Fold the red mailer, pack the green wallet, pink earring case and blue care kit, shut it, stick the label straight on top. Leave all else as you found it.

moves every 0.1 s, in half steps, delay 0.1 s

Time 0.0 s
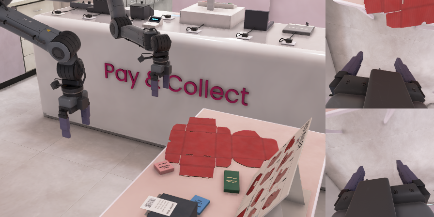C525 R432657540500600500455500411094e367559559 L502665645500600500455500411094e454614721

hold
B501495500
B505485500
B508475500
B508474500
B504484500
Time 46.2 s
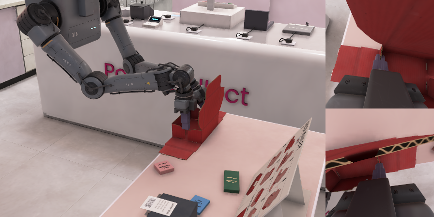C525 R528685595507600496454500411000e437645616 L558689634555579472455500411002e468659716

R500514500
hold
hold
hold
L500500500500500497526
hold
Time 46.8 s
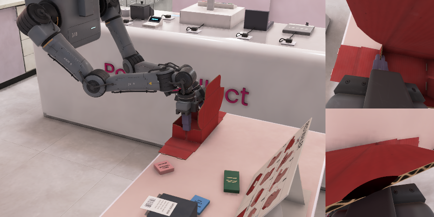C525 R529686595505600497454500411000e439644615 L557689634555579472455500411002e468659716

hold
hold
hold
hold
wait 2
L498500503504500508500
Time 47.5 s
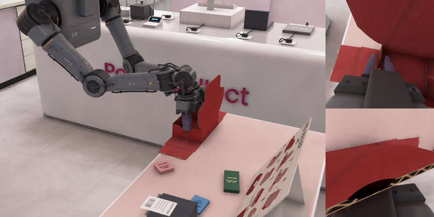C525 R529686595505600497454500411000e439644615 L557689634556578472455500411028e468659717

L491502506511500523500
L487504508516500532500
L484504508517500535500
L484504508517500535500
L484504508517500535500
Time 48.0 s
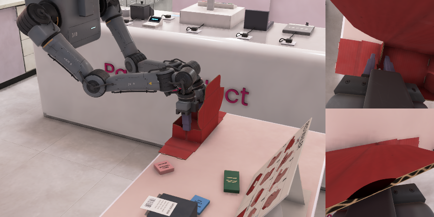C525 R529686595505600497454500411000e438644615 L554690636535592482455500411028e472655710

L484502508517500535500
L485502511520500534500
L487500508516500526500
L494500505506500512500
L496500502
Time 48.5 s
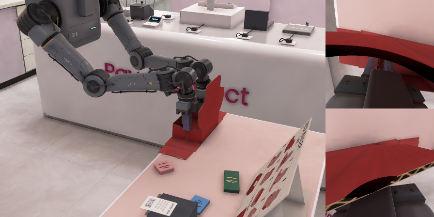C525 R529686595505600497454500411000e438644615 L551691638508600496455500411028e479646700

hold
L500500500500500500472
hold
hold
hold
hold
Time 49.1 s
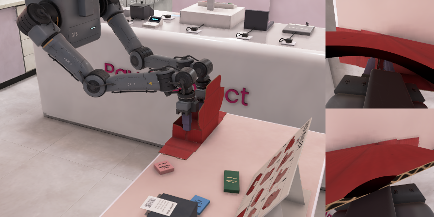C525 R529686595505600497454500411000e439644615 L551691638508600496455500411019e479645700

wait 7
L499502502
hold
hold
hold
hold
hold
R489482485500500500500
R480456463498500496500
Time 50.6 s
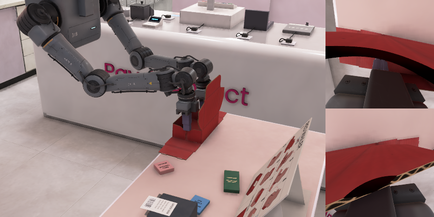C525 R529686595505600497455500411000e439644615 L551691638508600496454500411002e479645700

R471464434495500489500 L500500500499500502500
R459494413494502488500 L500498500
R453510404492502487500 L499498502497500500500
R455514405492500487500 L500496500497500500500
R459524411492500487500 L500496500
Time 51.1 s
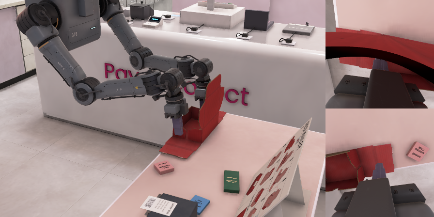C525 R520681577514599493454500411000e430650609 L551691638507600495455499411002e479645700

R464536420492502487500 L500494500496500502500
R478566452496502492500 L502492501
R495586489 L500492503496500502500
R508560513498500499500
R510520520
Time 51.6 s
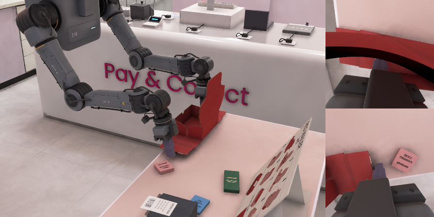C525 R512695560522597489453500412000e421656608 L551689638506600492455496411002e479646700

R508498516 L500506497503500500500
R508488513 L501512496505500496500
R511470518 L500510497505500496500
R514452528 L498508499
R521438540 L498504496500500500500
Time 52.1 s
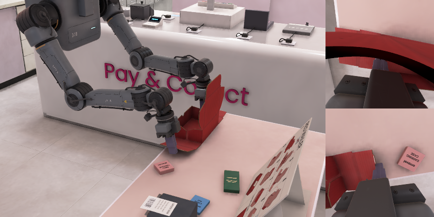C525 R515694565523597487453499412000e421656609 L551691638508600496454500411002e479645700

R526436549501500498500 L498502496
R532438561497500490500
R534442569490500480500
R537454579486500475500
R538468580486500472530 L497502498500498500500
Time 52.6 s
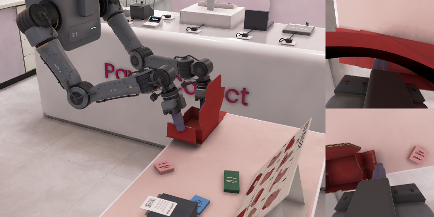C525 R523676581532593482453500412000e423655610 L551691638508600496454500411002e479645700

R536482566485500469500
R530494547484500468540e463512473 L498502499
R525508538484500468540e462508457
R522518534485498469540e469502455
R517520520491498481540e483498473
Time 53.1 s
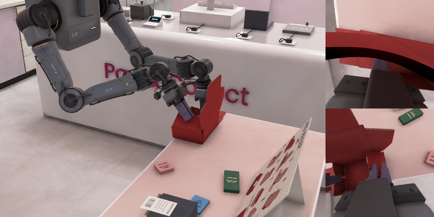C525 R532674596557576469453499412020e415658605 L551691638508600496455500411002e479645700

R512514504498500493530
R511512498
R510516497
R511534491496500502500
R515556486492500504500
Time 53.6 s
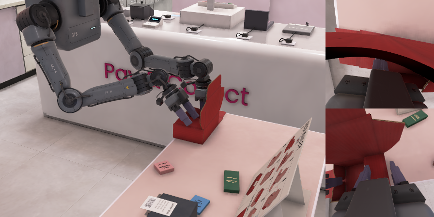C525 R535678597561572467453500412058e414657602 L551691638508600496455500411002e479645700

R516568485491500506500
R511568485491500506460
R503544490492500504460
R495516489496500502460
R492500484500500500460
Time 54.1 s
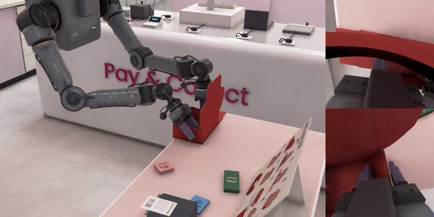C525 R538692594558572462454491412048e417656601 L551691638508600496455500411002e479645700

R490500483500500500490
R491504486499502502490
R496506492498502503491
R498504496497502500491
R498500499497502500469
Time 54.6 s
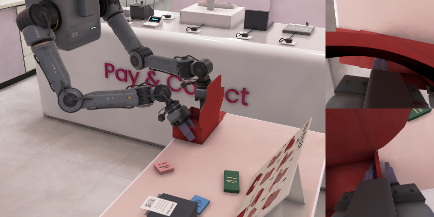C525 R536693591559572463454492412031e415656601 L551691638508600496455500411002e479645700

hold
hold
hold
hold
hold
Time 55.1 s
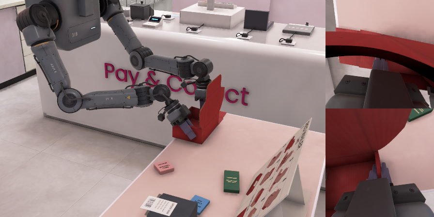C525 R537692591560572465455494411013e414657601 L551691638508600495455499411002e479645700

R498510496496504502509
R499514494
R499516494496504502500
R498522496
R498526496496502502509
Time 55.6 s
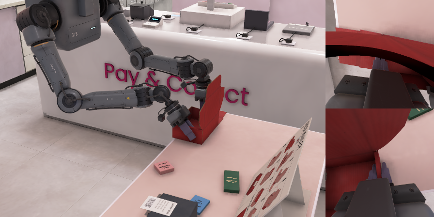C525 R537693591560572465454495411014e414657602 L551691638508600496455500411002e479645700

R498530496
R498534496498502499509
R498536496498502499500
hold
R499534494495502496511
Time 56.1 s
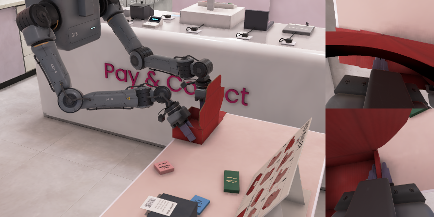C525 R536694591558574466454496411015e414657603 L551691638508600496455500411002e479645700

R499532494492502497500
R499532494488502499500
R499530494486500499500
R499530494487500498500
hold
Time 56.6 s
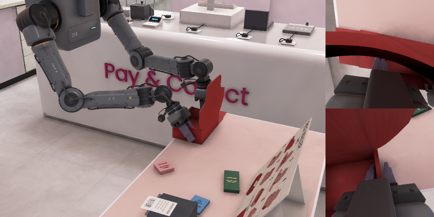C525 R536694591556574463454490412026e415656601 L551691638508600496455500411002e479645700

R501530496
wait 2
R504520498501500491474 L499502502500500500518
R506512499508500489500
R506502499511500485500
R507496498511500485500 L499496502
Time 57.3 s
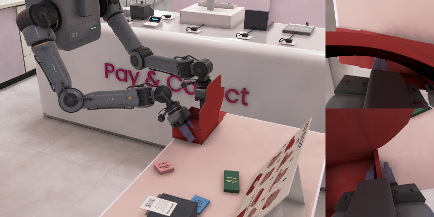C525 R536694591557574465454494411026e415657602 L551691638508600496455500411002e479645700

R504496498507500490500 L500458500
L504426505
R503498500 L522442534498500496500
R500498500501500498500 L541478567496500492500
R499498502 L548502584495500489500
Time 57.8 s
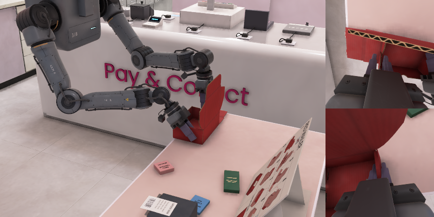C525 R537693591562572469454502411013e413659604 L553680641509599495455500411020e481645702

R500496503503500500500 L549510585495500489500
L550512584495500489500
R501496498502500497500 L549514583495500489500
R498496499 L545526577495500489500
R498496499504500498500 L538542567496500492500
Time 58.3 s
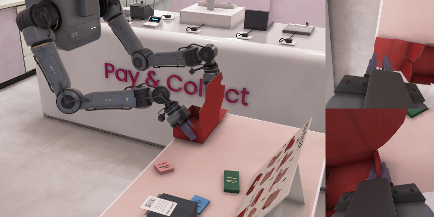C525 R537692591562572470454503411013e412659605 L565681662518598491455500411020e480652714

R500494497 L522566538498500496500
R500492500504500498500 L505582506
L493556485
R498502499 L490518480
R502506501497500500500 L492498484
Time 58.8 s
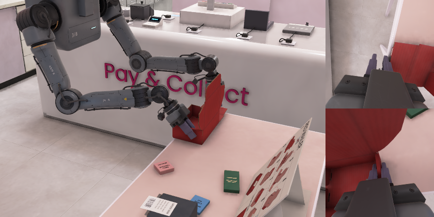C525 R537691591564572472454507411013e412660606 L571697672522597488454500411020e477655717

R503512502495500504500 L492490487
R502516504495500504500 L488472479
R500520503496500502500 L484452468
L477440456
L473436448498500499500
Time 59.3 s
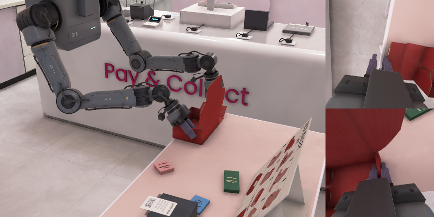C525 R537691591562572469454502411013e413658604 L569693668523597489455500411019e477654716

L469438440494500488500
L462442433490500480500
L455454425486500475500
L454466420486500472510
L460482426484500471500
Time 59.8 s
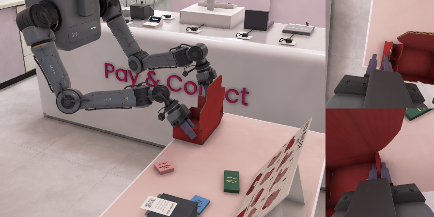C525 R537691591562572469454502411013e413659604 L561676652533593484455501411020e475655715

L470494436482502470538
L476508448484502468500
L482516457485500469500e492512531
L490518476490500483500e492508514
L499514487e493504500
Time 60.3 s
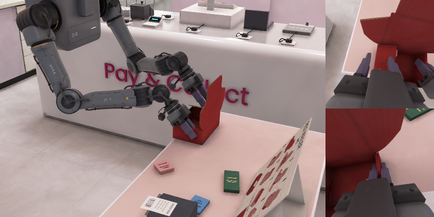C525 R537691591562572469454502411013e413659604 L552674633560574470455501411057e472659722

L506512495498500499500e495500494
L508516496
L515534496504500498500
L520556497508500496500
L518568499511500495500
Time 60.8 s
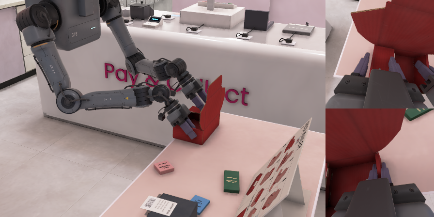C525 R537691591562572469454502411013e413658604 L553678631562572468454500411058e471659721

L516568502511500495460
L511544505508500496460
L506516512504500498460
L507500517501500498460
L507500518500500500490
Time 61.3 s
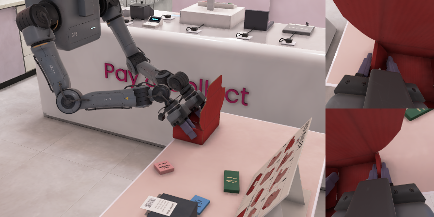C525 R537691591563572469454502411013e413659604 L557692630565571474455509411045e473658720

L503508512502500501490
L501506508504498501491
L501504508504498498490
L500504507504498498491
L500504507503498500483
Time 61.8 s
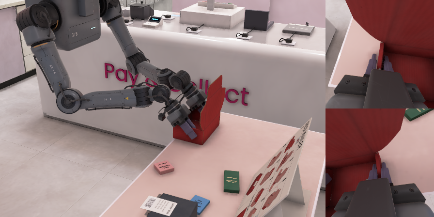C525 R537691590563572469454502411013e413658604 L559692633564571473454507411017e472659721

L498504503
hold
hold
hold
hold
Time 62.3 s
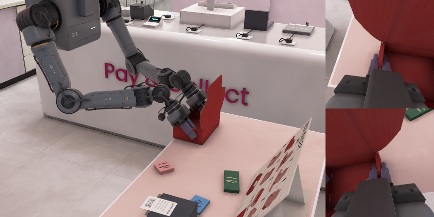C525 R537691590563572469454502411013e413659604 L559692633564571471454505411013e471659721

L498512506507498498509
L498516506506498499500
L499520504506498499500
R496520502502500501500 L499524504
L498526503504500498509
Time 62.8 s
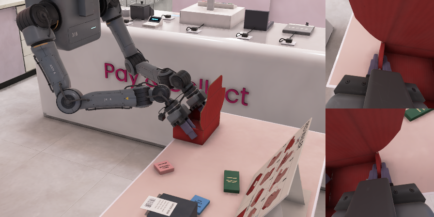C525 R538691590563572469454502411013e413658604 L559693633563572471454505411014e471659721

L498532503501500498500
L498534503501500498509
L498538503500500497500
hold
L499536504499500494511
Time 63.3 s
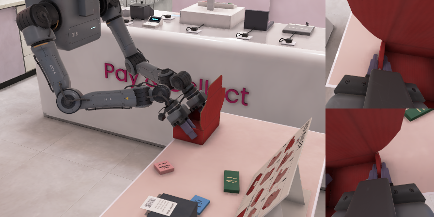C525 R538691590563572469454502411013e413658604 L559694633562573472454504411015e470659720

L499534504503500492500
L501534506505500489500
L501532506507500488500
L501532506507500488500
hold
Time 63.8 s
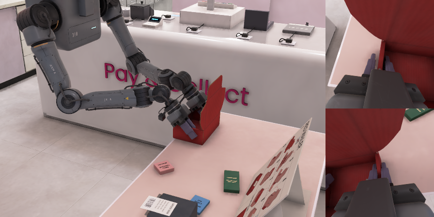C525 R538691590563572469454502411013e412659604 L559694634562574474454508411026e472659720

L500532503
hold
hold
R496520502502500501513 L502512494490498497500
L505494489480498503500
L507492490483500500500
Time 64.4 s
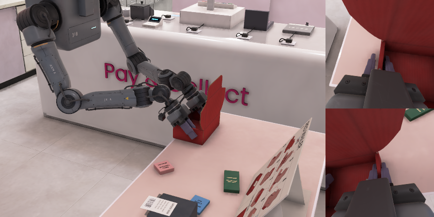C525 R538691590563572469454502411013e413659604 L559694634563574476454510412026e472659720

R496514502 L502488497
R496472502500500500500 L494460505
R494428501 L491428506498498499500
R490416497501500506500 L488418506499500504500
R482426501503500512500 L482426514503500510500
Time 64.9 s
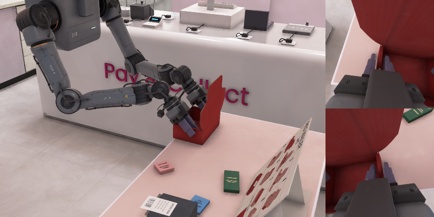C525 R536685591562572469454501411026e413658603 L558685633562572469454501411026e471659721

R472450504507500518500 L478450524507500518500
R464472506512500524500 L474472528512500524500
R461482506514500528500 L473482527514500528500
R465484504513500527500 L475484524513500527500
R479490502508500516500 L484490515508500516500
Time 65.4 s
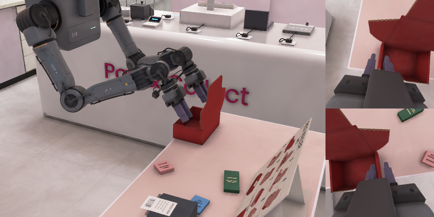C525 R528672592548584476454501411026e417658609 L552672639548584475454500411026e473657718

R492498501
hold
hold
hold
hold
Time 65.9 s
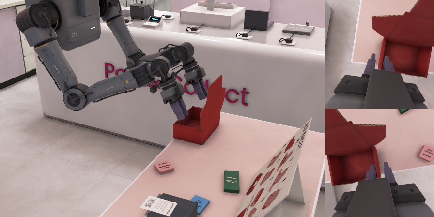C525 R525671592542588479455501411026e419657611 L550671641542588478454500411026e473657717

L503502500
hold
hold
hold
hold
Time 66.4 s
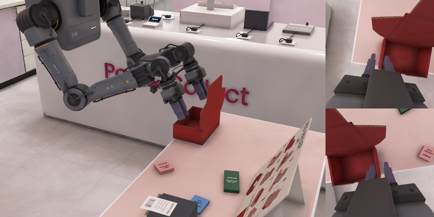C525 R525671592542588479454501411026e419657611 L550671641542588478454500411026e474657716

B499498505
B498495515
B496491526
B494488536
B493485545
B492481553
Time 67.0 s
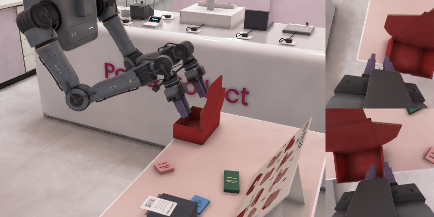C525 R529671599543588482461501408026e422657610 L551671650543588481461500408026e468657719

B491479560
B490477567
B490475572
B490473575
B489473577
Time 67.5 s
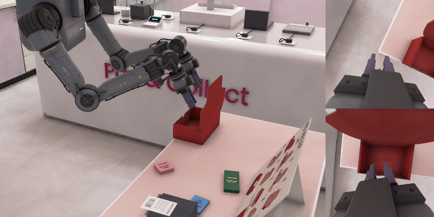C525 R537671624546588493484500401026e430657609 L546671678546588492483500401026e450657726

B489473578
R498500501500500500500 B489473578
B489473576
R502500499 B490475572
B491477567
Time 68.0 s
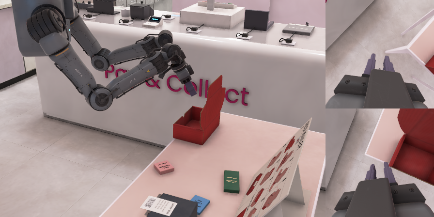C525 R539671653546589505511500401026e441657611 L533671708547588505510500401026e425657728

B491479560
B492481553
B493484545
B495488536
B496491526
